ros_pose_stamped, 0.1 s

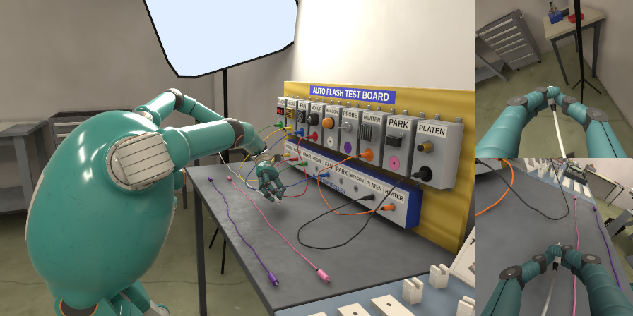R 496 -15 48, -3 -85 -53, -91 -19 36, 0, tips 0 -7 144, 12 0 143, -12 16 147. L 474 693 72, -6 85 -53, 92 -16 -35, 0, tips 0 9 145, 12 1 143, -12 -14 147. Base. Camera 44 -977 462, 30 92 -25, 95 -31 -2
right_pose: {position: {x: 0.4956, y: -0.0151, z: 0.0482}, orientation: {x: 0.730, y: -0.483, z: 0.252, w: 0.412}}
right_gripper: {position: 0.0000}
right_thumb: {thumb_x: 0.0000, thumb_y: -0.0074, thumb_z: 0.1440}
right_index: {index_x: 0.0115, index_y: -0.0003, index_z: 0.1428}
right_middle: {middle_x: -0.0115, middle_y: 0.0156, middle_z: 0.1471}
left_pose: {position: {x: 0.4739, y: 0.6932, z: 0.0716}, orientation: {x: -0.719, y: -0.498, z: -0.247, w: 0.417}}
left_gripper: {position: 0.0000}
left_thumb: {thumb_x: 0.0000, thumb_y: 0.0090, thumb_z: 0.1452}
left_index: {index_x: 0.0115, index_y: 0.0013, index_z: 0.1429}
left_middle: {middle_x: -0.0115, middle_y: -0.0138, middle_z: 0.1473}
base: {forward: 0.0000, left: 0.0000, turn_left: 0.000}

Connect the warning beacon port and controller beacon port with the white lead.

right_pose: {position: {x: 0.4955, y: -0.0140, z: 0.0497}, orientation: {x: 0.730, y: -0.483, z: 0.252, w: 0.413}}
right_thumb: {thumb_x: 0.0000, thumb_y: 0.0027, thumb_z: 0.1391}
right_index: {index_x: 0.0115, index_y: -0.0031, index_z: 0.1409}
right_middle: {middle_x: -0.0115, middle_y: -0.0014, middle_z: 0.1400}
left_pose: {position: {x: 0.4740, y: 0.6932, z: 0.0713}, orientation: {x: -0.719, y: -0.498, z: -0.247, w: 0.417}}
left_thumb: {thumb_x: 0.0000, thumb_y: -0.0016, thumb_z: 0.1406}
left_index: {index_x: 0.0115, index_y: 0.0040, index_z: 0.1412}
left_middle: {middle_x: -0.0115, middle_y: 0.0042, middle_z: 0.1391}
base: {forward: 0.0002, left: 0.0000, turn_left: 0.000}
